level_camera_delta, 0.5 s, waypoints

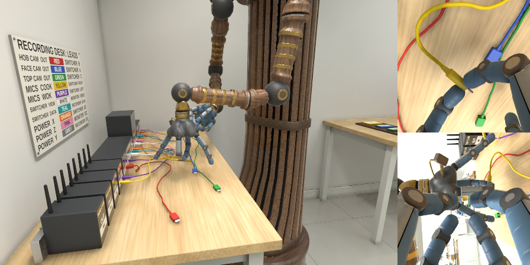R -25 247 1137, -43 16 -89, 69 69 -22, 29, tips 0 -24 179, 25 0 179, 0 25 179, -25 0 179. L -72 362 948, 0 100 -2, 24 2 97, 6, tips 0 13 162, 129 0 171, -1 -13 161, -116 0 177. Base. Camera 436, -1 25 97, 100 3 0

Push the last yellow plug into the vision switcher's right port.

R500500500500501500501t500500500i500500500m500501500r500500500 L500490494498542501494t500495496i500500500m501509494r501500500 B500500500
